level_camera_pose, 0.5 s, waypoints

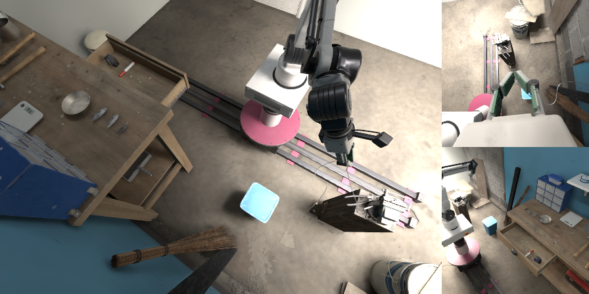R 345 591 191, 51 82 -28, -48 0 -88, 5. Base. Camera 1689, -5 92 38, 100 5 0
R586648298551582472452500412005 B500500500

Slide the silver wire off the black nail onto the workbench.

R585647298551582473452500412007
